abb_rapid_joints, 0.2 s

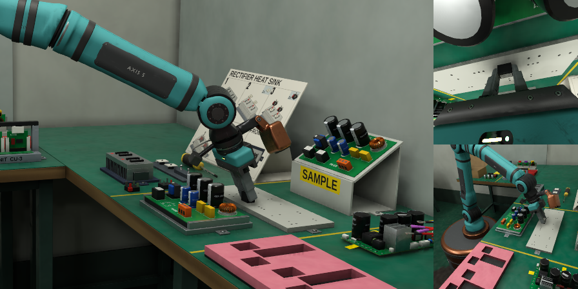R joints 36 5 110 10 41 -22, 650 -391 31, 40 -14 -91, 34 94 0, 28. Camera -610 -1416 442, 73 66 -18, 67 -74 4
MoveAbsJ [35.6,5.1,110.0,10.3,41.0,-22.4], vmax, fine, tool0;
g_MoveTo 27.5;

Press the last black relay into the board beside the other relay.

MoveAbsJ [35.7,4.7,109.4,10.2,42.0,-22.2], vmax, fine, tool0;
g_MoveTo 0.1;
